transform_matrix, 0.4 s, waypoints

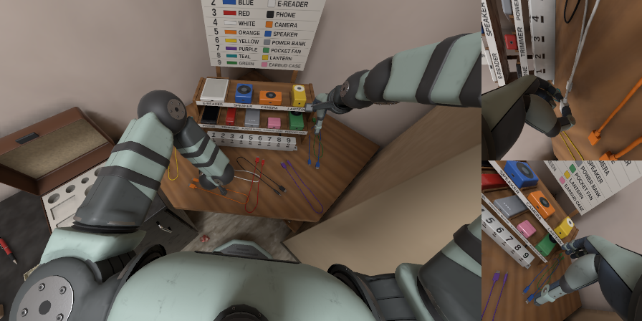R 529 -189 1094, 0 0 -100, 100 0 0, 81, tips 13 -10 103, 18 89 104, 3 90 105, -11 90 102. L 455 196 835, 11 56 -82, -98 19 0, 4, tips 15 -27 90, 15 -52 91, 5 -37 59, -9 -34 53. Base. Head 5 58. Camera 123 6 1478, 52 5 -85, 10 -100 0
right matrix: 0.000 1.000 -0.002 0.529 1.000 0.000 0.000 -0.189 0.000 -0.002 -1.000 1.094; gripper: 0.081; thumb: 0.013 -0.010 0.103; index: 0.018 0.089 0.104; middle: 0.003 0.090 0.105; ring: -0.011 0.090 0.102
left matrix: -0.161 -0.981 0.106 0.455 -0.807 0.192 0.558 0.196 -0.568 0.005 -0.823 0.835; gripper: 0.004; thumb: 0.015 -0.027 0.090; index: 0.015 -0.052 0.091; middle: 0.005 -0.037 0.059; ring: -0.009 -0.034 0.053
base: 0.000 0.000 0.000
head: 0.095 1.019

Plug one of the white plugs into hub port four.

right matrix: 0.000 1.000 -0.001 0.529 1.000 0.000 -0.001 -0.189 -0.001 -0.001 -1.000 1.094
left matrix: -0.387 -0.885 0.260 0.467 -0.726 0.466 0.505 0.164 -0.568 0.007 -0.823 0.855; gripper: 0.000; thumb: 0.015 -0.034 0.087; index: 0.016 -0.046 0.089; middle: 0.005 -0.037 0.055; ring: -0.009 -0.034 0.051
